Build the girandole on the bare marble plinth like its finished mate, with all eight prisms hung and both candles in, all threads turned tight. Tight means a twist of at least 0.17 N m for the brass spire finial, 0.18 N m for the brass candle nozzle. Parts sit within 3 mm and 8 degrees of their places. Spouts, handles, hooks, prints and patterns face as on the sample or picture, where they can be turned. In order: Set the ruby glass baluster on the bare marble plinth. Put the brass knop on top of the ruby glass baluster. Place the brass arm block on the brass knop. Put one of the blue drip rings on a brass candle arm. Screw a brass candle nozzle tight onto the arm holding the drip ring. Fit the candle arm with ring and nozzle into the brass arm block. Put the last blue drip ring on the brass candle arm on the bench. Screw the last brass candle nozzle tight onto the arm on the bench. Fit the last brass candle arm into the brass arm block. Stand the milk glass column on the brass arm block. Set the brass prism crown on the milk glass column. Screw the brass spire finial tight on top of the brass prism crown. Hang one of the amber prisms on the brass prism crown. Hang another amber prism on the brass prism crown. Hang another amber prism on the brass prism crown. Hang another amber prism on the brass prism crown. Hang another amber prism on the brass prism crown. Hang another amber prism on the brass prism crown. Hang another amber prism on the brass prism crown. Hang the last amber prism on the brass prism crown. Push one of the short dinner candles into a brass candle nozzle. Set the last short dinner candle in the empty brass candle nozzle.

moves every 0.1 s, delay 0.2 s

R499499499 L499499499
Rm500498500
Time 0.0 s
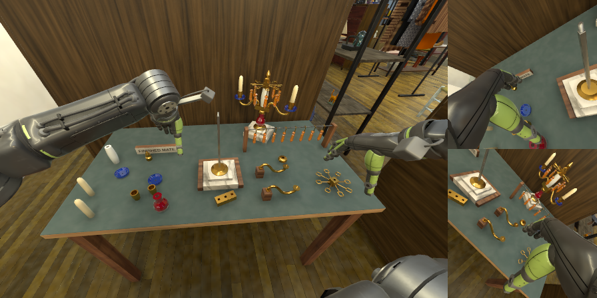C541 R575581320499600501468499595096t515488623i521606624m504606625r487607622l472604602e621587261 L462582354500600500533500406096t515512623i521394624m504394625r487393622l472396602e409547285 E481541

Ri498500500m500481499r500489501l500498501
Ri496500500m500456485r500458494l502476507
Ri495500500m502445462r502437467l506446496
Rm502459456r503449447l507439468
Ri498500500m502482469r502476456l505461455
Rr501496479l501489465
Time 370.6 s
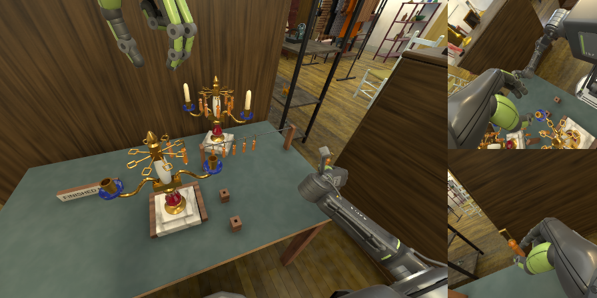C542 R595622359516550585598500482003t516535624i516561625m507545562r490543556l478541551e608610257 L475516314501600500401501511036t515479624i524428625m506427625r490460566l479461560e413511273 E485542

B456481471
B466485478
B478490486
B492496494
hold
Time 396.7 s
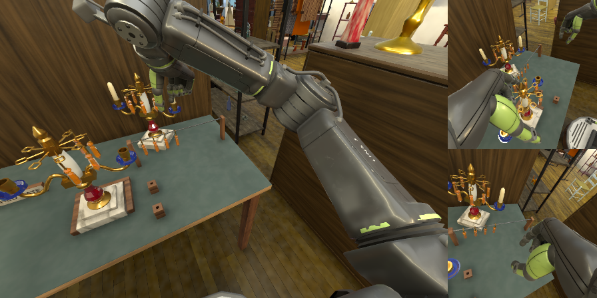C542 R462550348475596507526500597019t515523624i515571626m506543574r490540566l478539559e540539325 L381538305549586488474501403071t515512623i515394624m506457575r490460566l479461560e372538231 E485542

B509450499
B508458499
B506468500
B503479500
B501491500
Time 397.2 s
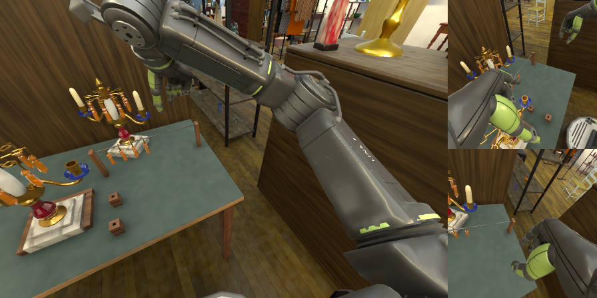C542 R462550348474596507526500597019t515523624i515571626m506543574r490540566l478539559e536539323 L380538305549587487474500403071t515512623i515394624m506457575r490460566l479461560e368538229 E485542

hold
hold
hold
hold
hold
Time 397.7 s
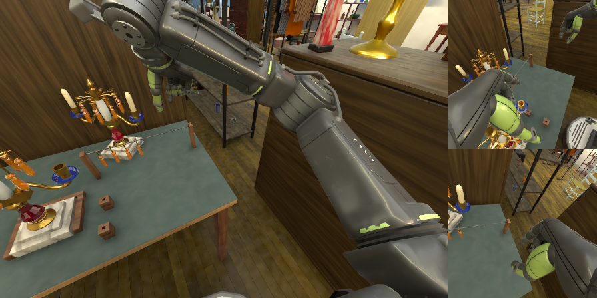C542 R462550348475597507526499597019t515523624i515571626m506543574r490540566l478539559e537539323 L380538305549586488474501403071t515512623i515394624m506457575r490460566l479461560e369539229 E485542

hold
hold
hold
hold
hold
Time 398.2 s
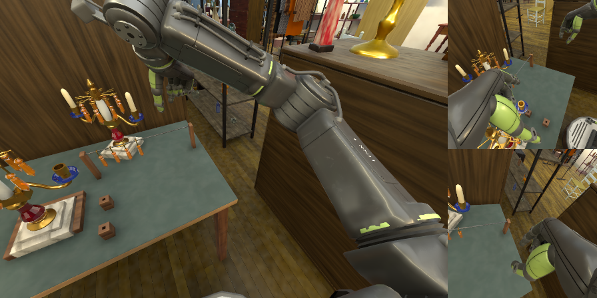C542 R462550348475596507526499597019t515523624i515571626m506543574r490540566l478539559e536539323 L380538305549586488474501403071t515512623i515394624m506457575r490460566l479461560e368538229 E485542

hold
hold
hold
hold
hold
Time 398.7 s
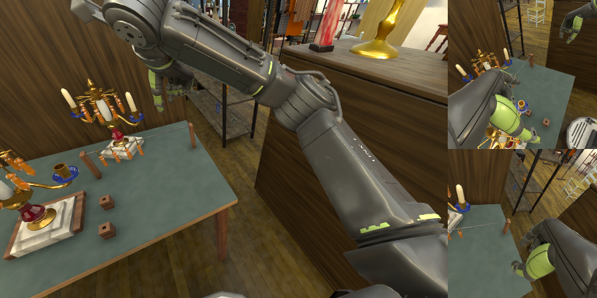C542 R462550348475596507526499597019t515523624i515571626m506543574r490540566l478539559e537539323 L380538305549586488474501403071t515512623i515394624m506457575r490460566l479461560e368538229 E485542

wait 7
L506505503500495499500t500484502i499510502
L511511508500489498500t500482502i499511502
L516517512500483497500i500513501
L519522515499479496500t500489500i500511500
L521525517500477495500t500488500i500510500
L522527519500475495500t500487500i500511500
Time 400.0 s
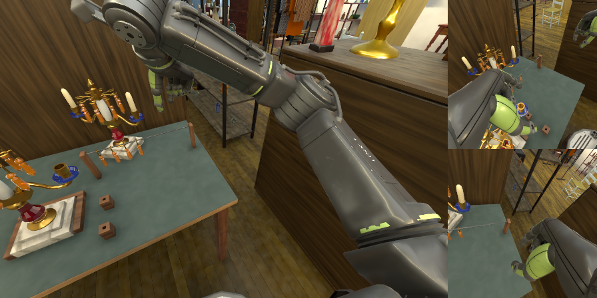C542 R462550348475596507526499597019t515523624i515571626m506543574r490540566l478539559e537539323 L386545311554584499498500400045t515494625i515410626m506457575r490460566l479461560e367543223 E485542

L523527519501474495500t500489500i500510500
L523527519502474495500t500491500i500511500
L523527519502474495500t500492500i500512500
L524528519502474495500t501499499i501505499
L524527519503474495500t502484496i502518496m500500498r500500498l500500498
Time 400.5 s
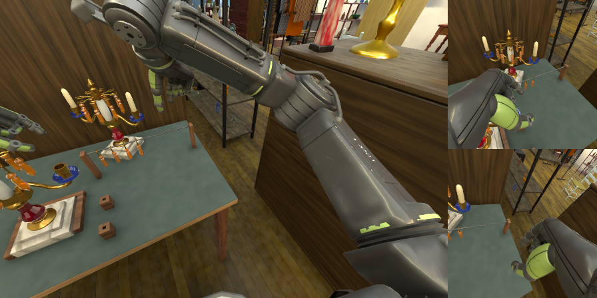C542 R462550348475596507526499597019t515523624i515571626m506543574r490540566l478539559e537539323 L398561323556579527544500410021t515477625i515426626m506457575r490460566l479461560e366548217 E485542

L523528518504474496500t500496499i500506499m500500499r500500499l501500500e501495518
L521528518504474496500t501483495i502518495m500500498r500500498l500500498e502495527
L519527519505474496500t499505502i499495502m500500501r500500501l500500501
L518529519505474497500t501494499i501506499m500500499r500499500l500500499
L516529519506474497500t499509503i498491503m500500501r500500501l500500501
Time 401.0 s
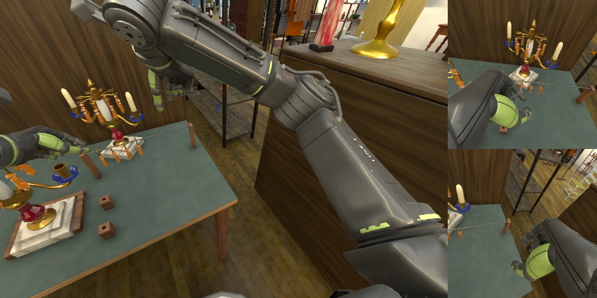C542 R462550348475596507526499597019t515523624i515571626m506543574r490540566l478539559e536539323 L409577334542572555580500440000t516464622i517443622m506457573r490460565l479461558e367547229 E485542

L513530518506474497500m500500501r500500501
L510531518507474498500
Re498500500 L504532517508474499500e523526549
L498534516508474499500e523539540
L491535515508475499500i500499500e524546531
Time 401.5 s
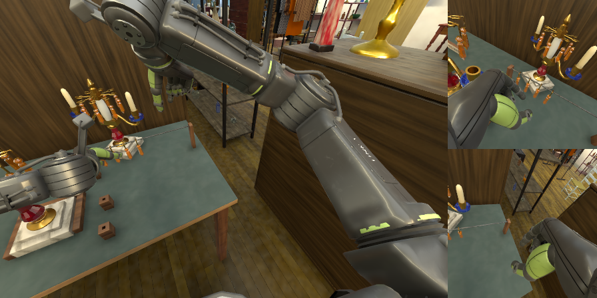C542 R462550348475596507526499597019t515523624i515571626m506543574r490540566l478539559e536539323 L413594345512563577599500484012t515472624i515435625m506456574r490460566l478461559e376555257 E485542

L486534516507475500500e526547525
L480531517506475501500e528549519
L476529517505476501500e529547514
L473526518504478501500e528539511
L474522519503482502500e527529511
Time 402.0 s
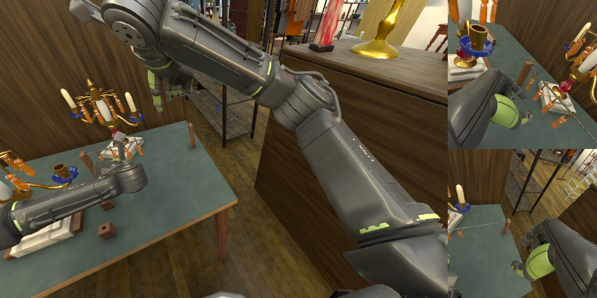C542 R462551348475596507526499597019t515523624i515571626m506543574r490540566l478539559e536540323 L403613355475553581595500530013t515473625i515434625m506456574r490460566l478461559e390581269 E485542

L480516518502490501500e522520509
L487511516501496501500e516513505
L493504510e509506503
hold
hold
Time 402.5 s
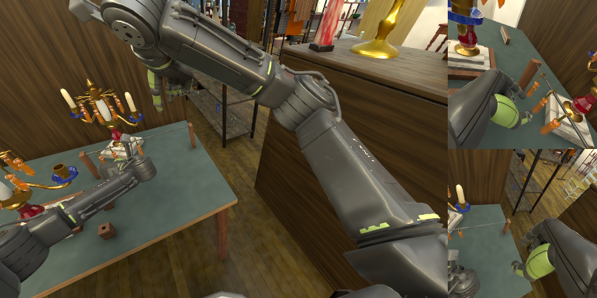C542 R462550348475596507526499597019t515523624i515571626m506543574r490540566l478539559e536540323 L392622363459550576588500547013t515473625i515434625m506456574r490460566l478461559e400591273 E485542

hold
hold
hold
L501498500
L501498501
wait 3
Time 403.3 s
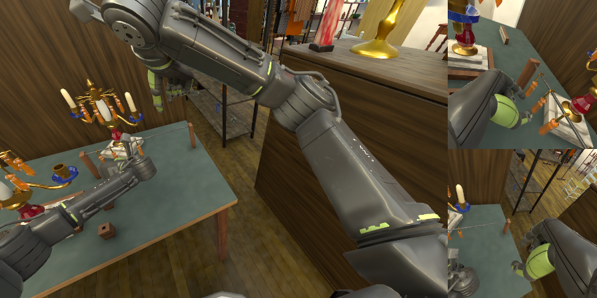C542 R462550348475596507526499597019t515523624i515571626m506543574r490540566l478539559e536540323 L392621364459550576588500547013t515473625i515434625m506456574r490460566l478461559e400591273 E485542

L498502505e506505502
L494507511e512509503
L493509514e515510505
L493507515e516508506
L494506513e514506506
L495504509e511503505
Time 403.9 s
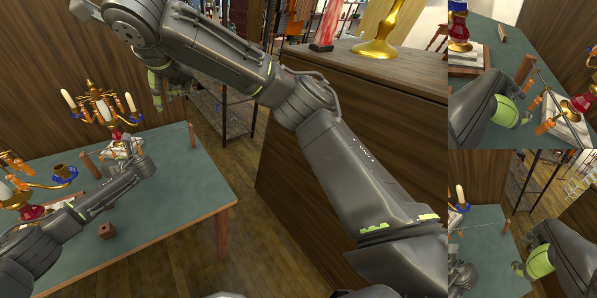C542 R462550348475596507526499597019t515523624i515571626m506543574r490540566l478539559e536540323 L389625370460550576588500547013t515473625i515434625m506456574r490460566l478461559e406594275 E485542

L498501504
L500499501
hold
hold
Lt500494500i500505500
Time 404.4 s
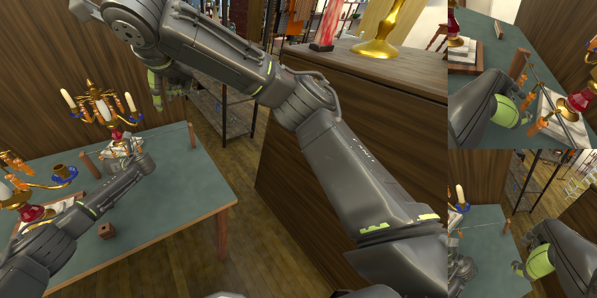C542 R462550348475596507526499597019t515523624i515571626m506543574r490540566l478539559e536539323 L388626372460550576588500547013t515473625i515434625m506456574r490460566l478461559e409595276 E485542

hold
Lt500494500i500505500
Lt500495500i501505500
Lt500495500i501505500
Lt501496498i501505498
Lt501491497i501509497m500500497r500500497l501500498
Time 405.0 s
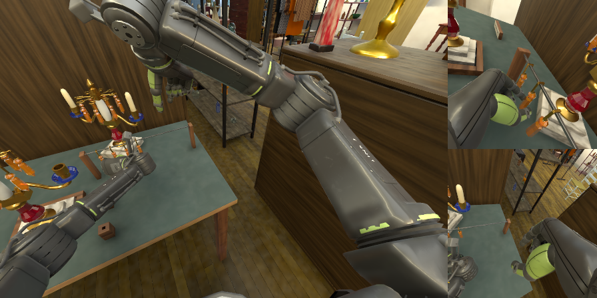C542 R462550348475596507526499597019t515523624i515571626m506543574r490540566l478539559e536539323 L388626372460550576588500547004t515467625i516439626m506457574r490460566l478461559e408595276 E485542

Lt502487495i502513495
Lt501487496i502512496m500500497r500500497l501500497
Lt501487496i502512496m500500497r500500497
Lm500500497r500500497l501500498
Lm500500497r500500497l500500498
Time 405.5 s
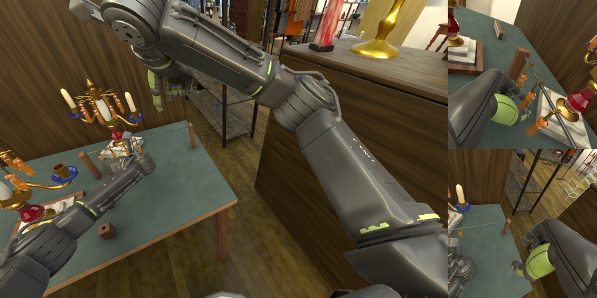C542 R462550348475596507526499597019t515523624i515571626m506543574r490540566l478539559e536539323 L388626372460550576588500547002t515466624i516440625m506456571r490460563l479461557e409595276 E485542

hold
R503498498 L501498499m500500497r500500497l500500498
R509494495e509493500 L501494499
R517489491e518485499 L501490498t502487496m500500497r500499498l500499498e500501499
R526484488e527479498 L503489496e500504497
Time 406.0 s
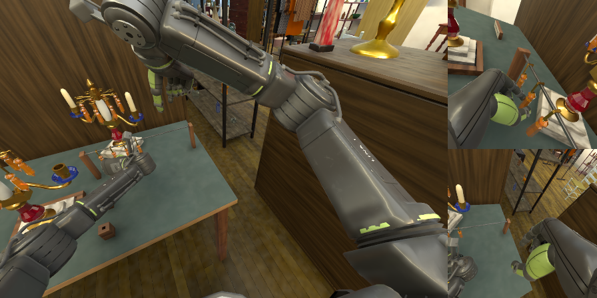C542 R463550347475596507526499597019t515523624i515571626m506543574r490540566l478539559e538538323 L388626372460550576588500547002t515466624i516440625m507456566r491460559l479461553e408595276 E485542

R531481485e532476496 L505492492m500500497r499499499l500499499e499506495
R531481485e532475493 L506495490e499507494
R529482486e531475491 L506497487m500499498r500499499l500499499e498509492
R524485488e526478490 L510495483500501500500e497514487
R518488491e520483491 L513489480501504500500e497518482
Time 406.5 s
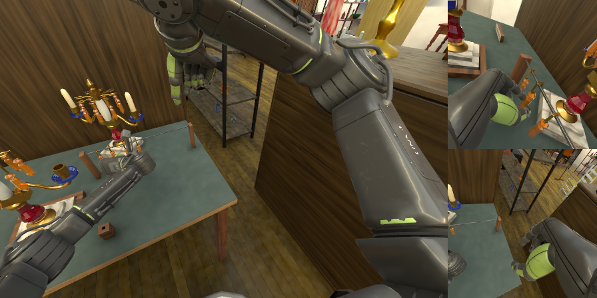C542 R478541340474596508526499597019t515523624i515571626m506543574r490540566l478539559e553525320 L390623368460550576589500547003t515466624i516440625m507456563r490459557l478459552e407598273 E485542

R510493494e511491495 L513475488501511500500r499499499l500499499e493515481
L510462499500518500500e484502484
L510454502500523500500e475491486
L512451499500525500500e470485485
L514450494501526500500e470483484
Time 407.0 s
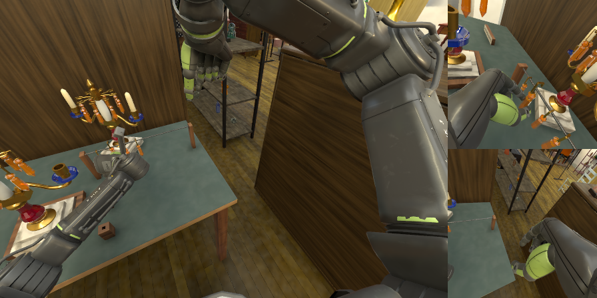C542 R483538338474596507526499597019t515523624i515571626m506543574r490540566l478539559e559521317 L397608365480551584597500523003t515466624i516440625m507455562r490458556l478458551e400602264 E485542

L514449490501526500500e470481483
L512450487500525500500e471478482
L509450485500525500500e472475481
L507451483500526500500e473474479
L506452482500526500500e474472478
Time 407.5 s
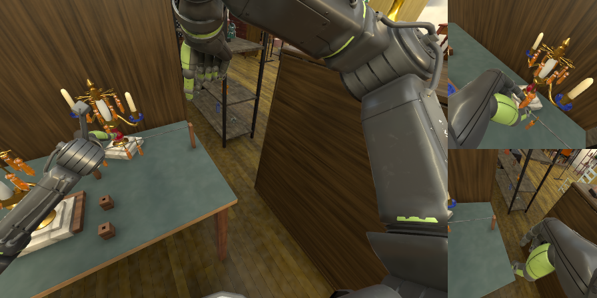C542 R483538338475596507526499597019t515523624i515571626m506543574r490540566l478539559e559521318 L405579359525550583596500471003t515466624i516440625m507455562r490458556l478458551e384591255 E485542

L505452481500526500500
L503451480500526500500
L503452479500526500500
L502452479500525500500
L503452480500525499500
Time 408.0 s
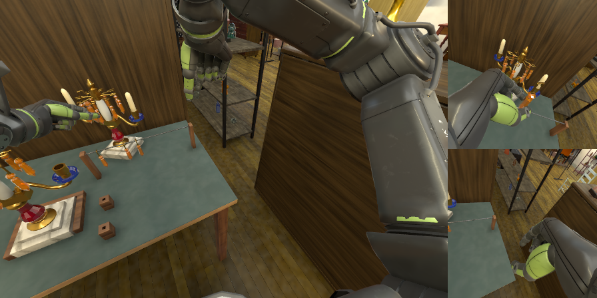C542 R483538338475596507526499597019t515523624i515571626m506543574r490540566l478539559e559521318 L409555349558550564574500433003t515466624i516440625m507455562r490458556l478458551e373576244 E485542

L503452480500526499500
L504456481500524500500
L505461483500521500500
L505468486501518500500
L504477489501513500500
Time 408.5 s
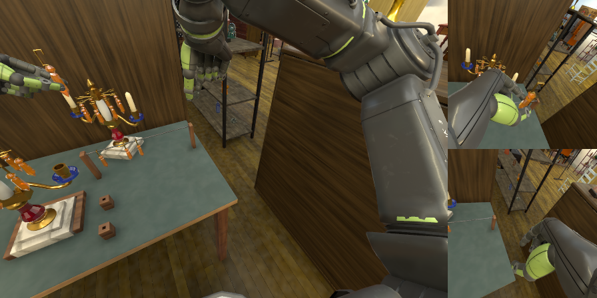C542 R483538338475596507526499597019t515523624i515571626m506543574r490540566l478539559e559521318 L411531337580550533538500408003t515466624i516440625m507455562r490458556l478458551e372565248 E485542

L502487493500507500500
hold
hold
hold
hold
hold
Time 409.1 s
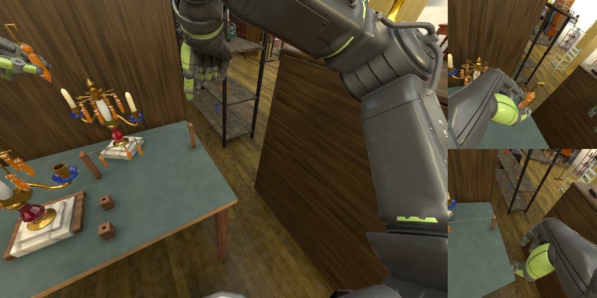C542 R483538338475596507526499597019t515523624i515571626m506543574r490540566l478539559e559521318 L411525334584550523526500404003t515466624i516440625m507455562r490458556l478458551e373562252 E485542

L502500500
hold
hold
Lt503487496r500499500
hold
hold
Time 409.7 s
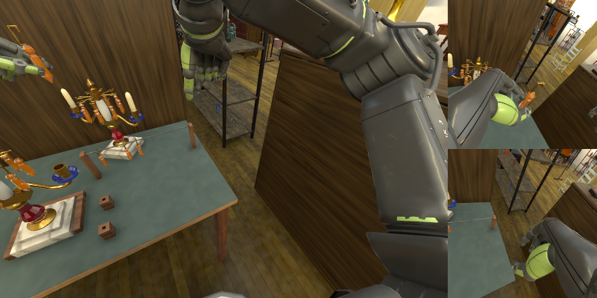C542 R483538338475596507526499597019t515523624i515571626m506543574r490540566l478539559e559521318 L411526334584550523527500404003t515466624i516440625m507455562r490458556l478458551e373563252 E485542

B502504500
B504512500
B507521500
B510529500
L495500498 B512537501
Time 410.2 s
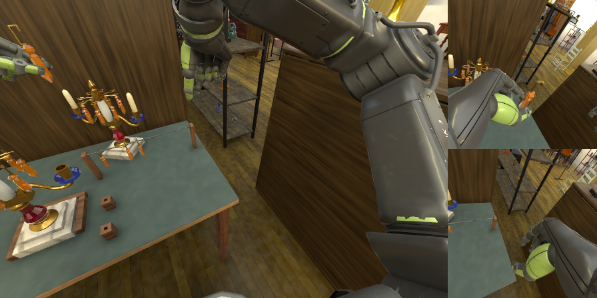C542 R482538338474596507526500597019t515523624i515571626m506543574r490540566l478539559e558521318 L411525334583550523527500404003t516466624i516440625m507455562r490457556l478458551e372563252 E485542

B515544501
B517549501
B518554501
B519557501
B520559500
